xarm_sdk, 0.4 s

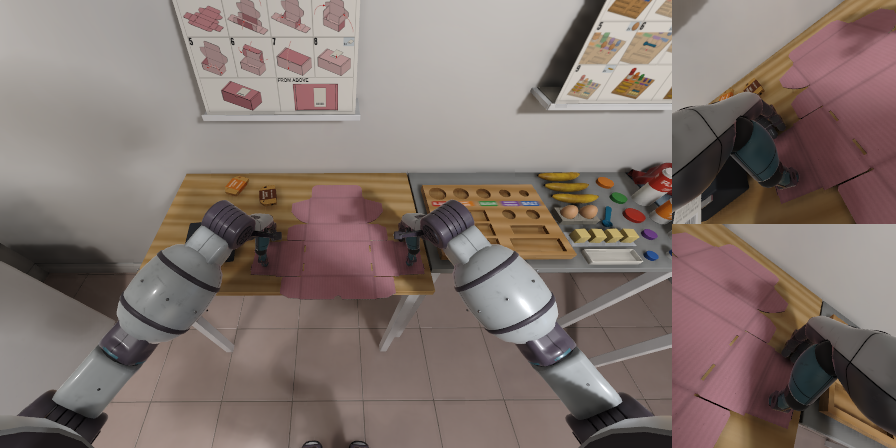R 580 -216 25, -12 0 -99, 99 0 -12, 71, tips 22 12 154, 30 104 154, 6 103 154. L 577 207 26, -12 0 -99, -99 0 12, 74, tips 21 -12 153, 30 -111 155, 6 -103 154. Base. Head 0 52. Camera 131 0 719, 62 0 -79, 0 -100 0
right.set_servo_cartesian([580.0, -215.7, 25.3, -173.3, -0.2, 90.0])
right.set_gripper_position(506)
right.move_thumb(21.6, 12.5, 153.6)
right.move_index(29.7, 104.2, 154.5)
right.move_middle(5.9, 103.4, 154.3)
left.set_servo_cartesian([577.0, 207.1, 26.0, 173.1, -0.1, -90.0])
left.set_gripper_position(531)
left.move_thumb(20.9, -12.2, 153.2)
left.move_index(29.8, -110.6, 154.6)
left.move_middle(6.0, -103.3, 154.2)
base.move(0.0, 0.0, 0.0)
head.move(0.0, 52.0)

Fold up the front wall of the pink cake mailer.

right.set_servo_cartesian([577.6, -220.3, 43.4, -172.2, 0.0, 90.1])
right.set_gripper_position(495)
right.move_thumb(21.7, 12.2, 153.6)
right.move_index(29.7, 100.4, 154.5)
right.move_middle(5.9, 103.0, 154.4)
left.set_servo_cartesian([573.3, 211.3, 41.2, 171.3, 0.1, -90.0])
left.set_gripper_position(489)
left.move_thumb(21.0, -12.3, 153.2)
left.move_index(29.9, -100.1, 154.7)
left.move_middle(6.0, -101.2, 154.5)
base.move(-0.3, 0.0, 0.0)
head.move(-0.1, 52.0)
